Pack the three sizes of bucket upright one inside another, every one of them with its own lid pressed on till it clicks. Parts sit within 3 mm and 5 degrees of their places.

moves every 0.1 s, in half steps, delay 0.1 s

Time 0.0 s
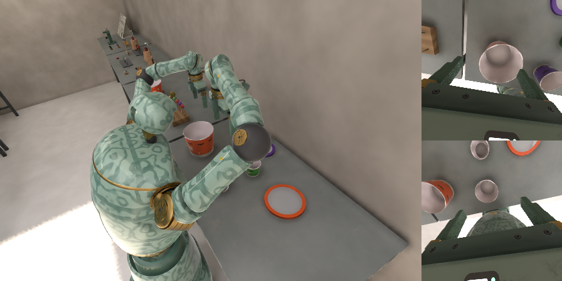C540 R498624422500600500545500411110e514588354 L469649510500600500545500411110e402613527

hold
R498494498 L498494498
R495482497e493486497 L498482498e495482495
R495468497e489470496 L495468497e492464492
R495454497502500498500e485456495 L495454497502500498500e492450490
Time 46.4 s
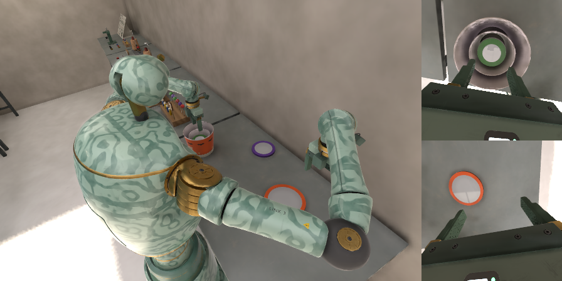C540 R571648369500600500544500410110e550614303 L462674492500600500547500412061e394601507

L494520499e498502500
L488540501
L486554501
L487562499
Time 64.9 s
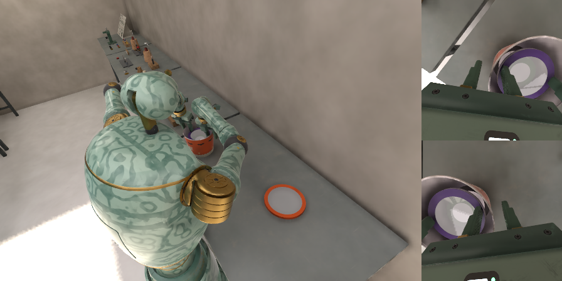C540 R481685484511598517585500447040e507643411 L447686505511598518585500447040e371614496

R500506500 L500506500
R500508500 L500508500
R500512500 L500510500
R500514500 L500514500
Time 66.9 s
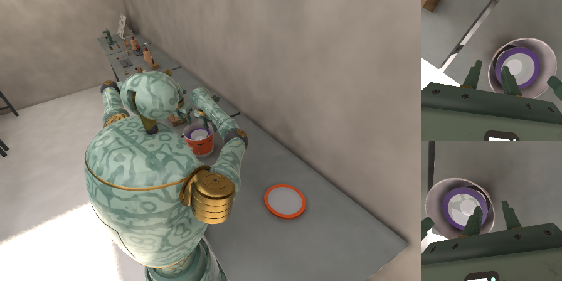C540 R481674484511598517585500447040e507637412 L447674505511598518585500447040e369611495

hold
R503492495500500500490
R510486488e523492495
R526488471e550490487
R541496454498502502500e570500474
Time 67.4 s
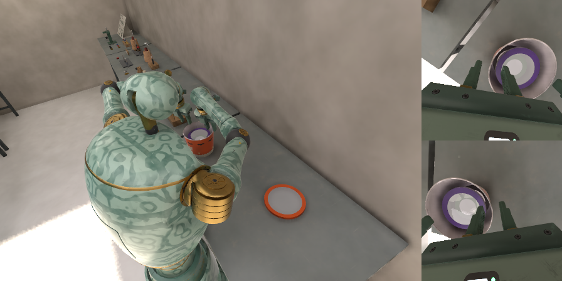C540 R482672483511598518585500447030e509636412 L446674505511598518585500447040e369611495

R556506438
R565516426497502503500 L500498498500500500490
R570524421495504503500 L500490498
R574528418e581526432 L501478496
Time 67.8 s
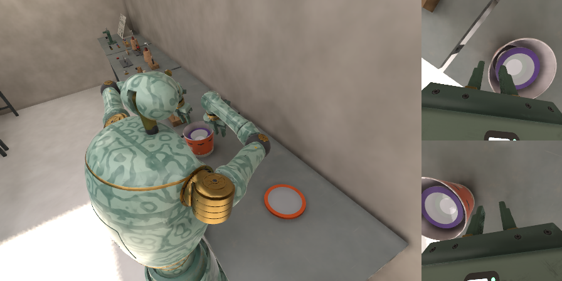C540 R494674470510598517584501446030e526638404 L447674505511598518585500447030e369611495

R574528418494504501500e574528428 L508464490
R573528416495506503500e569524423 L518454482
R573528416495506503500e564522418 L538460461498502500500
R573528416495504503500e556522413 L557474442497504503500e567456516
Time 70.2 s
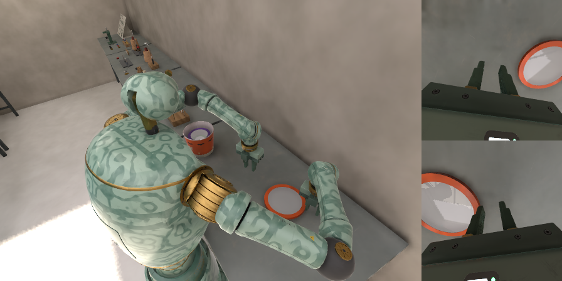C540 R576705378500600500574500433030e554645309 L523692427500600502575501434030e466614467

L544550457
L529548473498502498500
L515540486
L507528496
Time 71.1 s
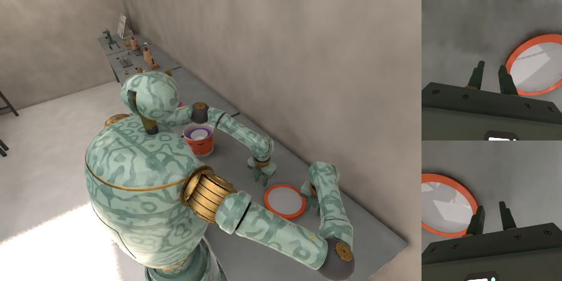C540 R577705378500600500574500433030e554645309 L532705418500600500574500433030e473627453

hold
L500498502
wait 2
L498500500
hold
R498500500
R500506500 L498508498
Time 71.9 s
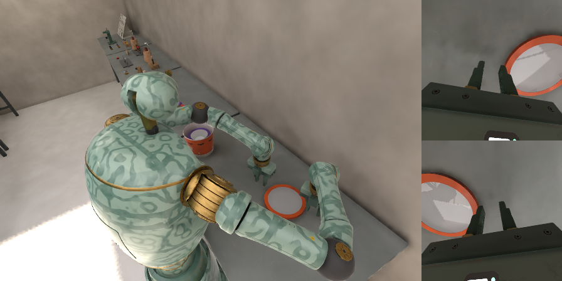C540 R577705378500600500574500433030e554645309 L532705418500600500574500433030e473627453

R500514500 L497516497
R498524502 L499526496
R497528503 L501532496
R497524503 L501528496
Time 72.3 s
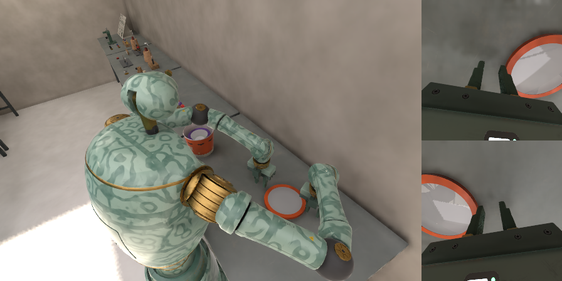C540 R577708378500600500574500433030e554647309 L532708418500600500574500433030e473629452

R497516503 L501518496
R495508503 L505508495
R491502506 L506502492
R489498507 L506500492
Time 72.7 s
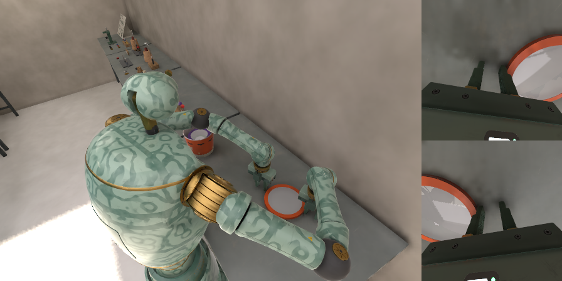C540 R576712379500600500574500433030e553649310 L533713417500600500574500433030e474632450

R492498508 L506498492
hold
hold
R493498506
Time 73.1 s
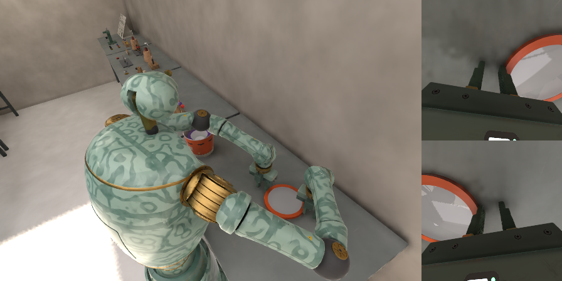C540 R575712379501600499574499433029e554649311 L534713416499600500574501433029e474633448

hold
hold
R493492506 L503492493
R493484506 L503484493
R492468508 L501468496
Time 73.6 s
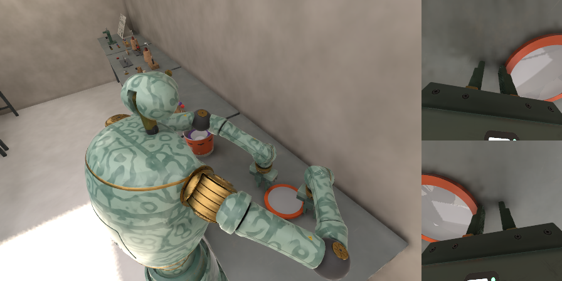C540 R575711379501600499574498433029e554649311 L534712416499600501574501433029e474633448

R490452510 L500452498
R482434518 L491434506
R470424529 L479424517
R453426547 L462426533
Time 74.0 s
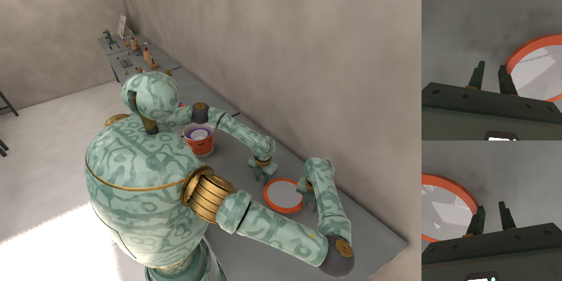C540 R573700381501600499574498433029e555645311 L532702418500600501574501433029e474627452

R440436561 L449434548
R430448571 L439446559
R427460576 L436458564
R423466579 L433466566498500500500
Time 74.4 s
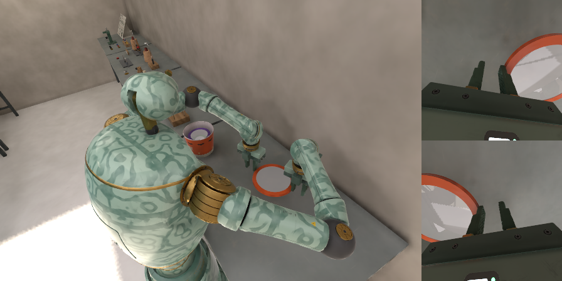C540 R562688393501600499574498433029e559643320 L521690430500600501574501433029e466615467

R421470577 L431468569
R421470577e507500587 L431470569
R421472577e502498592 L431472567
R421472577e498492593 L431470569
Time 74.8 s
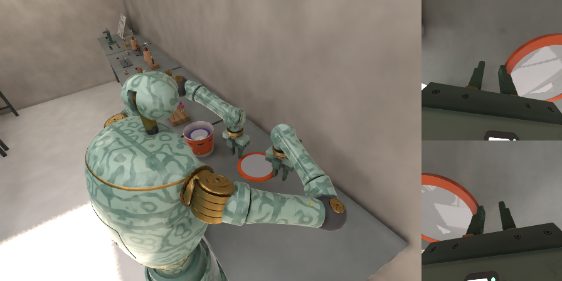C540 R548683408501600499574498433029e562642337 L506684445500600501574501433029e452609482

R421470577e493486596 L431470569
R421470577 L431470569
R423472577 L431472567
R423472577 L431472567
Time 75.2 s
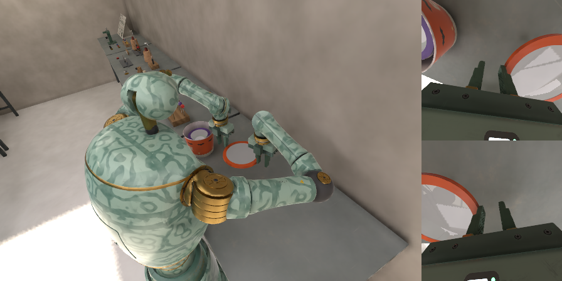C540 R533677423501600498574498433029e561639357 L492678460500600501574501433029e434605493

R423470577505500503500e467482591 L431472567
R421470577e461484591 L431470569
R421470575e454480588 L431470567
R423472575e450476585 L431472567
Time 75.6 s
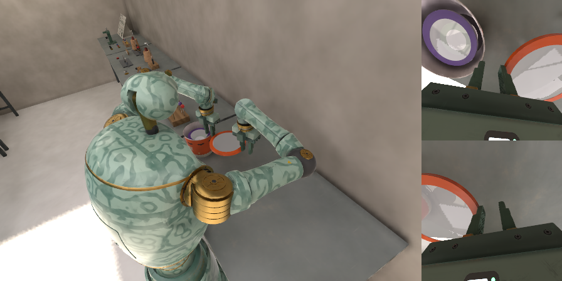C540 R518672439501600499574499433029e555633376 L477673475500600501574501433029e414603500

R423470575e442478581 L431472567
R423472575e436480578 L431472567
R423470575e429478576 L431470569
R423474575e424480571 L430474569
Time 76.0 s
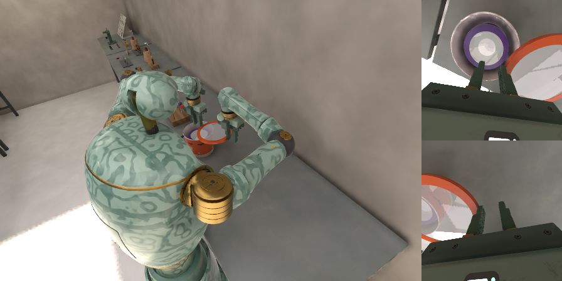C540 R503666454501600499574499433029e543628393 L462667490500600501574501433029e394603500

R423480575e416484566 L429480567
R423494575e411496559 L431494567
R429512567e413508548 L438514561
R446534551e429524532 L455534545
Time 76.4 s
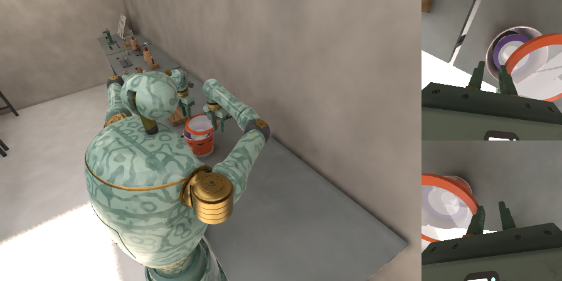C540 R488664469501600499574499433029e526624407 L447665505500600500574500433029e378607498

R464544533e453532517 L473546527
R481540515 L490540508
R491528506 L498528500
R494514501 L501512496
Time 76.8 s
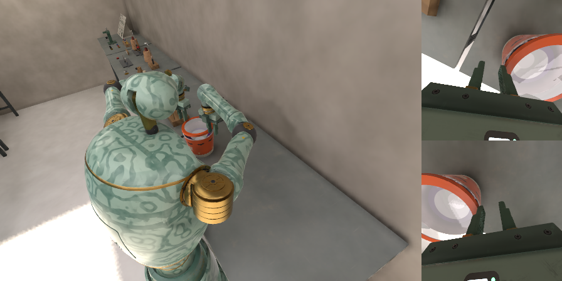C540 R483672475500600499574499433029e515629411 L442673511499600500574501433029e372611496

R494504501
hold
hold
R494504499 L503506493
R494512499 L503514493
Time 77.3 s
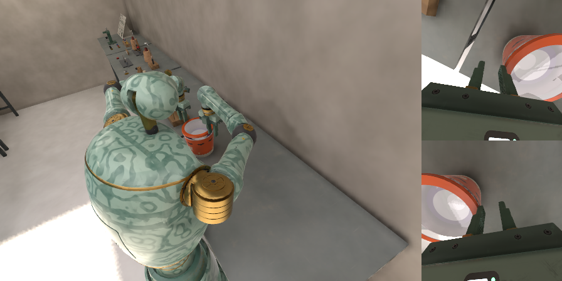C540 R483674475500600500574499433029e515631411 L442674511499600501574501433029e372612496

R496518501 L503518493
R496516501 L503516495
R494510499 L503510493
hold
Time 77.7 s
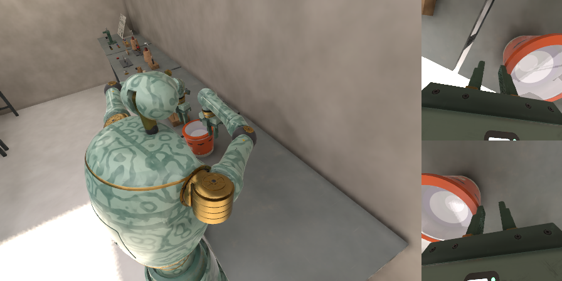C540 R483677475500600500574499433029e515633411 L442678511499600501574501433029e372613497

R496498501
hold
hold
R496500501 L505500495
R497502503 L505502497
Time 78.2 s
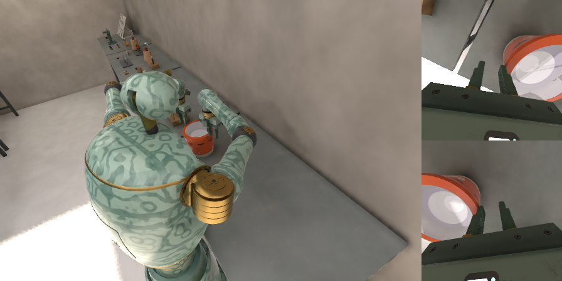C540 R483678475500600500574500433029e515633411 L442678511499600501574501433029e372613497

R497502503 L505504495
R496502501 L503504495
R494502499
R494502501 L503502495
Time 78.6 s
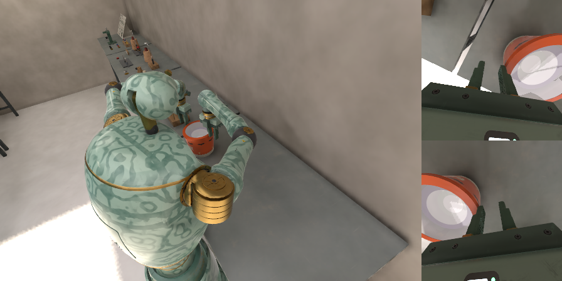C540 R483679475500600500574500433029e515634411 L442680511499600501574501433029e372614497

hold
hold
R493504504 L506504490
R489508507 L510508488
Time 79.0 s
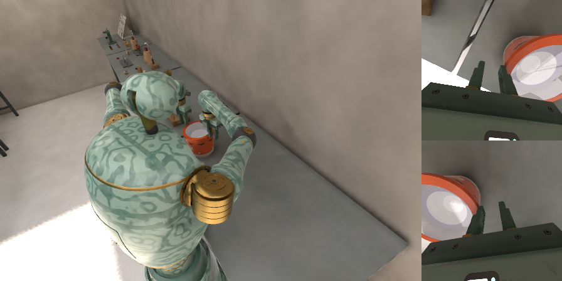C540 R483679475500600500574499433029e515634411 L442680511499600501574501433029e372614497

R487512507 L510514488
R487516507 L510518488
L510518488
hold
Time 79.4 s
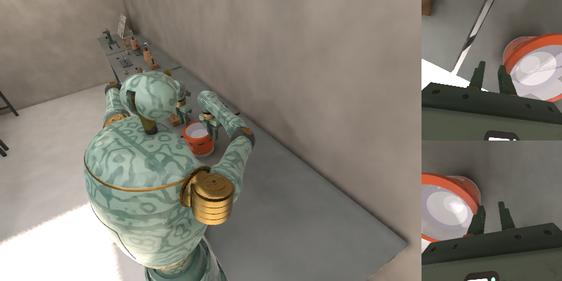C540 R483679475501600500574499433027e514634411 L442680511500600502575502433027e373614497

hold
R491510504 L506512490
R492508502 L505510493
R494504499 L503506495
R496502499 L499504496
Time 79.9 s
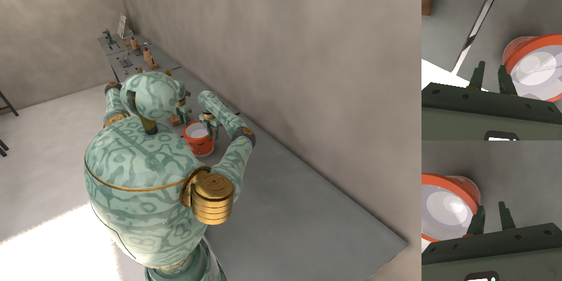C540 R483679475501600500574500433029e514634411 L442680511500600501575501433028e373614497

R498500498 L498502498
R501500496 L498502498
R501498496 L496500501
R503498495 L495498503
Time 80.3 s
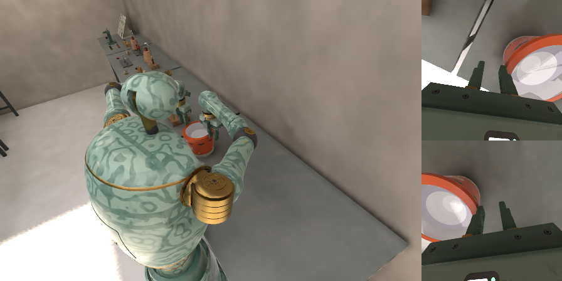C540 R483679474500600500574500433030e516635410 L442680511500600500574500433030e372614497

R506498492 L493496504
R508496492 L493496506
R510486490 L490486508
R513472487 L486472511
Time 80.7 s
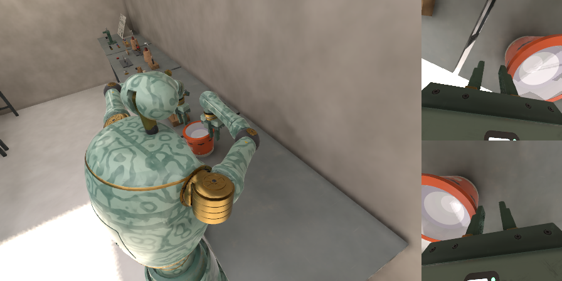C540 R484679473500600500574501433030e518635409 L440680512500600500574500433030e371614496

R513452487 L486450509
R512434489500500500540 L488432509500500500540
R508422492500500500540e509450504 L491424506500500500540
R505422495500500500540e503448505 L495422503500500500540
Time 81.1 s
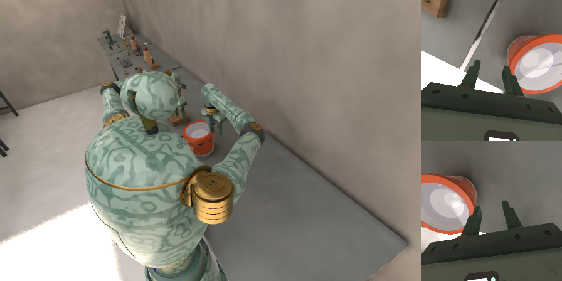C540 R487668471500600501574501433057e522628409 L437668515500600500574500433060e368612495

R502436498500500500540e499454504 L498436500500500500540
R500456498e498466502 L500456500
R500478498e498482502 L500478498
Re497496503
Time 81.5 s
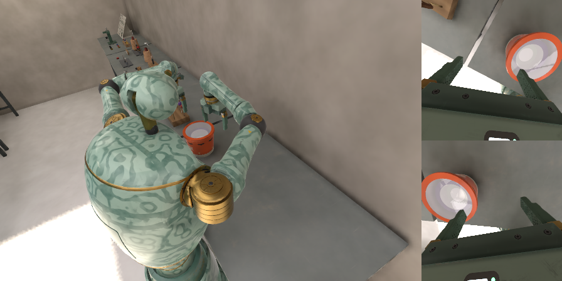C540 R487656470500600501574501433110e523619409 L437657515501600500574500433110e368609494

R500500500
L500500500
hold
hold
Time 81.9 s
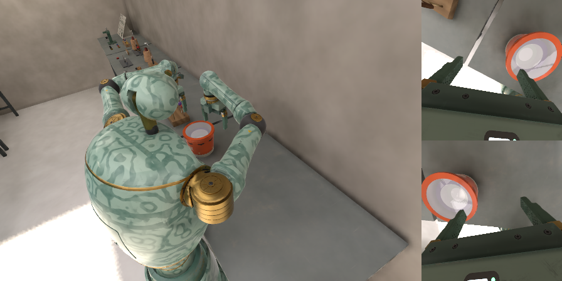C540 R487655470500600501574501433110e522619409 L437656515500600500574500433110e368608494

hold
hold
hold
hold
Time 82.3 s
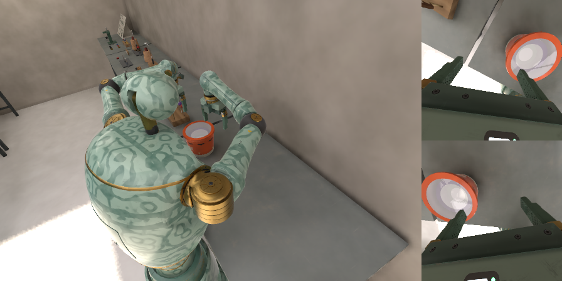C540 R487656470500600501574501433110e522619409 L437656515500600500574500433110e368608494

done
